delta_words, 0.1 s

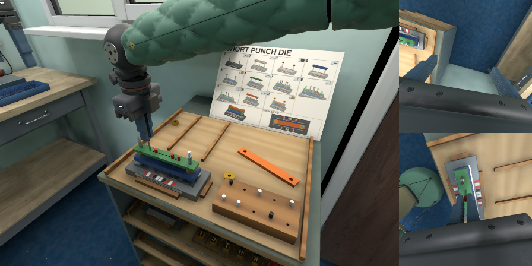R -144 290 425, 0 100 0, 45 0 89, 7. L -430 106 473, 0 100 0, -93 0 37, 110. Base. Camera 431, -2 56 83, 100 3 0

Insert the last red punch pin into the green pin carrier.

R down 6 close 7 L right 0 B500500500
